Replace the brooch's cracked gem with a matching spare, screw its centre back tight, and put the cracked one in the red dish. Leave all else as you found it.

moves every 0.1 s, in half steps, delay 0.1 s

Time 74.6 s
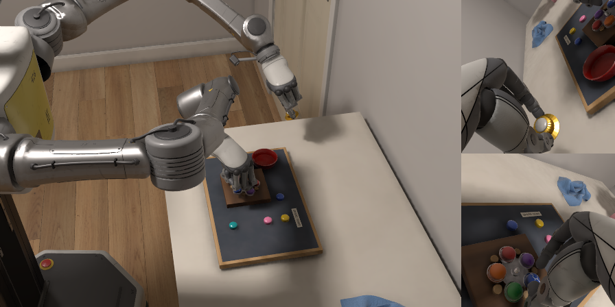C542 R502756504503600497572495431010t517532622i518569624m507547580r489544571e473674444 L538742561538592488475523594012t515470634i517433636m507452568r489454560e445675636

R497508497
hold
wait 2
R499498498t500503500i500496500
Rt501504500i501495500
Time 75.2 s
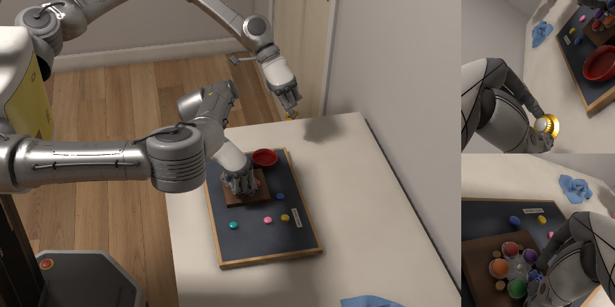C542 R502758504503600497572495431009t517532622i518569624m507547580r489544571e473676444 L537742561538592488475523594012t515470634i517433636m507452568r489454560e445675636

Rt501504500i501495500
Rt501504501i501495500
Rt500502500i500497499
Rt501508497i501492496m500500498r500500498
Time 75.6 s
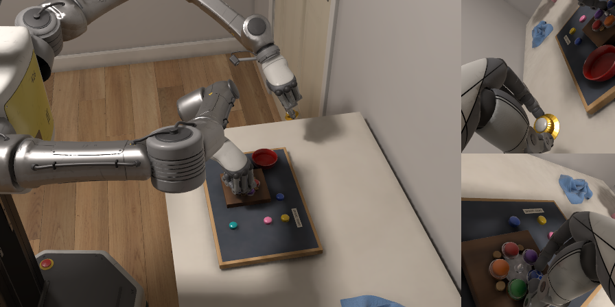C542 R502758504503600497572495431004t517536623i519565625m507547580r489544571e473676444 L537742561538592488475523594012t515470634i517433636m507452568r489454560e445675636

Rt501513494i502487492m500500496r500500497
Rt502516493i503485491r500500497
Rt502517494i503484492m500500497r500500497
R499494498t502517494m500500497r500500497
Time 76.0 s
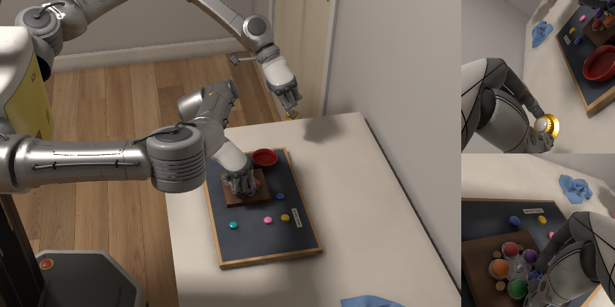C542 R502758504503600497572495431004t517535622i519564624m507547576r489544569e473676444 L538742561538592488475523594012t515470634i517433636m507452568r489454560e445675636

R499484498t502517494m500500497r500500497
R499474498t501517493m500500497r500501497
R500466506503496495500t501517493i503483491m500500497r500501497
R507462518508492488500t501517493m500500497r500501497
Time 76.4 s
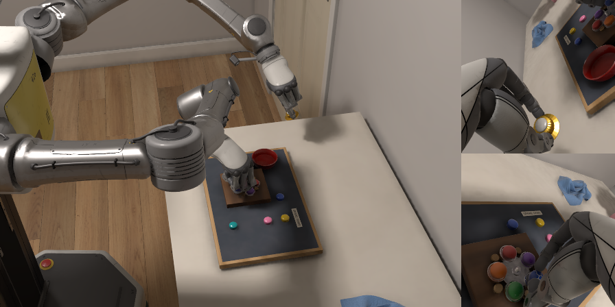C542 R502755504503600497572495431004t517536623i518565624m507547573r489544565e473674444 L538742561538592488475523594012t515470634i517433636m507452568r489454560e445675636

R519462534514488480500t501517493m500500497r500501497
R528468550519482470500t502517493m500501497
R535480562519478470500t501517493r500501498
R539490567516478478500t501517493m500501499r500501499
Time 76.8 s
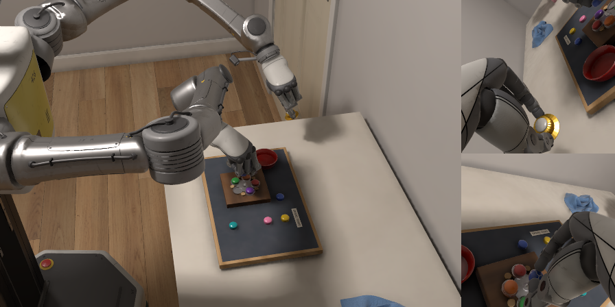C542 R506748512517598506577491437004t517536623i518565624m507547569r489545561e472670445 L537742561538592488475523594012t515470634i517433636m507452568r489454560e445675636

R543502568510476496500t501517493
R546514569505476512500t501517493
R541524560503478519500t501517493
R529532543502484517500t501517493
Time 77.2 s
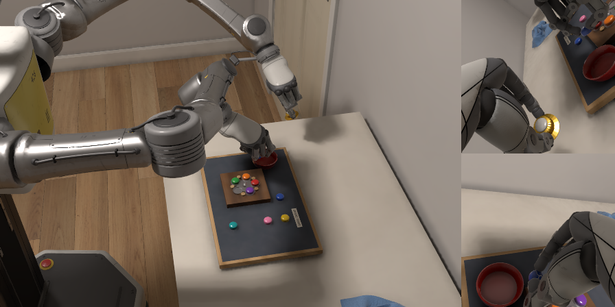C542 R517749529517597517587494451005t517536623i518565624m507548568r489546560e473673452 L538742561538592488475523594012t515470634i517433636m507452568r489454560e445675636

R517534522502490511500t501517493
R505532509t501517493
R500526500t501517493
R499518498t501517493
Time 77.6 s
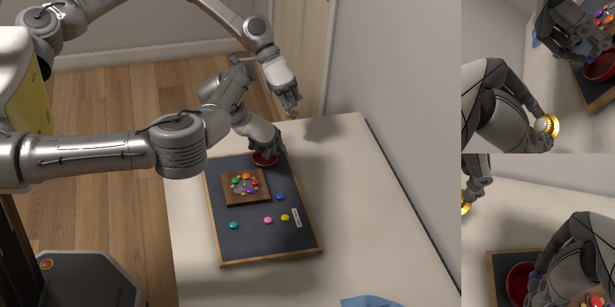C542 R520756533508598518590500457005t517536623i518565624m507548568r489546560e473679455 L538742561538592488475523594012t515470634i517433636m507452568r489454560e445675636

R497508497t501517493 Lt504488497i501511497
Rt501517493 Lt504488497
Rt501517493 Lt503487497
Rt501517493 Lt504488497
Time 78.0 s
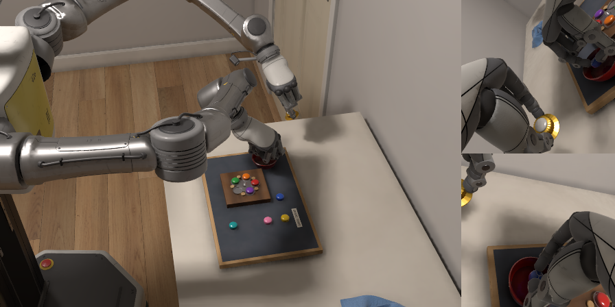C542 R520758533509598519590500457005t517536623i518565624m507548568r489546560e473679455 L538742561538592488475523594011t515470634i516432636m507452568r489454560e445675636

Rt501517493 Lt504488497
Rt501509497i502491496 Lt504488497
Rt500499500i500499500 Lt504488497
Ri500501500
Rt500499500
